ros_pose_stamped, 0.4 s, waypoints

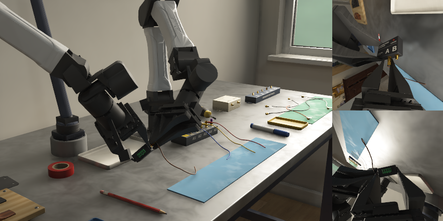R 277 12 68, -5 67 -74, -45 -68 -59, 45. L 275 60 78, 17 -77 -61, 16 64 -75, 17. Camera 920 -605 417, -65 71 -27, 74 67 0
right_pose: {position: {x: 0.2768, y: 0.0119, z: 0.0684}, orientation: {x: -0.909, y: 0.205, z: 0.107, w: 0.347}}
right_gripper: {position: 0.0446}
left_pose: {position: {x: 0.2745, y: 0.0603, z: 0.0775}, orientation: {x: 0.034, y: 0.898, z: -0.425, w: 0.113}}
left_gripper: {position: 0.0166}

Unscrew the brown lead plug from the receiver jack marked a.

right_pose: {position: {x: 0.2771, y: 0.0127, z: 0.0691}, orientation: {x: -0.908, y: 0.205, z: 0.107, w: 0.349}}
right_gripper: {position: 0.0348}
left_pose: {position: {x: 0.2703, y: 0.0653, z: 0.0772}, orientation: {x: 0.031, y: 0.900, z: -0.423, w: 0.103}}
left_gripper: {position: 0.0092}
